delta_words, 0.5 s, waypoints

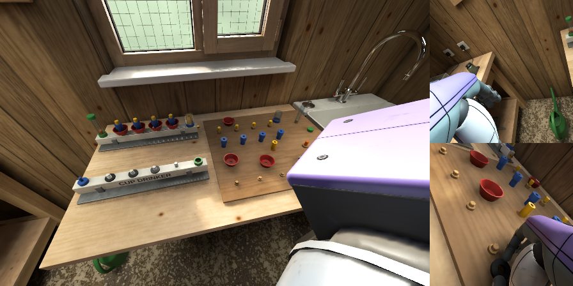R 356 468 336, 0 100 0, -74 0 67, 13, tips 18 26 106, 17 65 108, 7 44 71, -10 40 63. L -477 134 -106, 0 100 0, 69 0 -72, 96, tips 15 12 123, 21 -106 124, 4 -106 125, -13 -107 122. Base. Head -44 44. Camera 475, 0 70 72, 100 0 0

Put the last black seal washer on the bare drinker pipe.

R left 65 up 46 away 12 cw 1 close 13t500505498i501494498m500500495r500501495 L right 0 B500500500
